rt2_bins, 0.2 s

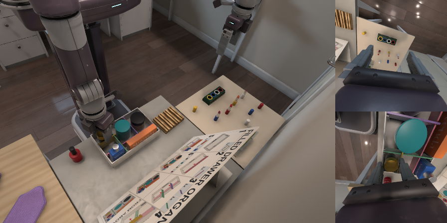R 419 -190 54, 0 0 -100, 94 35 0, 46. L 485 340 248, 0 1 -100, -13 99 0, 94. Base. Camera 776 -300 645, -39 48 -79, 67 74 12

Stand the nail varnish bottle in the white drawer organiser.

0 128 127 138 128 128 128 130 128 128 128 128 128 128 0 128 128 128
